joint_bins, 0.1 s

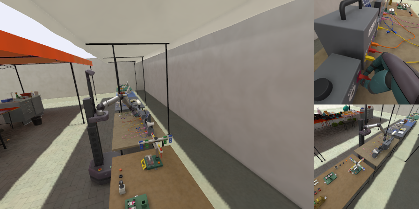R joints -25 74 22 66 102 -73 3, 638 221 54, 55 -3 -83, -4 -100 1, 0, tips 15 37 124, 16 58 125, 7 46 62, -10 43 56, -22 42 50. Torso joints 752. Base. Camera 327 -2023 882, 28 92 -27, 95 -30 -5

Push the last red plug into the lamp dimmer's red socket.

128 128 128 127 128 128 127 0 128 128 128 128 128 128 128 128 128 128 128 128 128 128 128 128 128 128 128
